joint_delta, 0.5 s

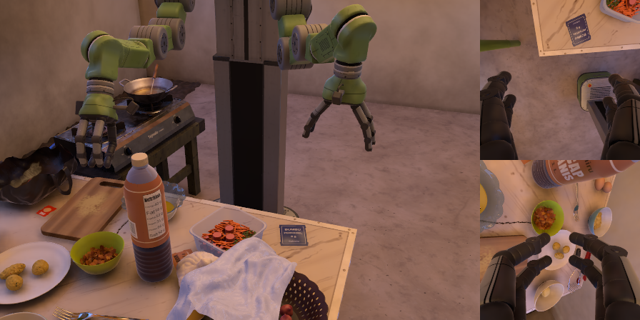R joints -11 55 30 25 156 89 150, 818 -50 233, 54 14 -83, 80 20 56, 25, tips 18 -20 147, 18 20 146, -18 20 146, -18 -20 146. L joints 29 34 70 14 73 -160 127, 560 448 247, 2 -3 -100, -10 -99 3, 126, tips 18 74 147, 18 -74 147, -18 -74 147, -18 74 147. Torso joints 670. Camera 1561 571 746, -81 -30 -49, -34 94 -2

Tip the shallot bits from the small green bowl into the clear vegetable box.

R499500503501498505499501t500500500i500500500m500500500r500500500 L500504502494501499501500 T453
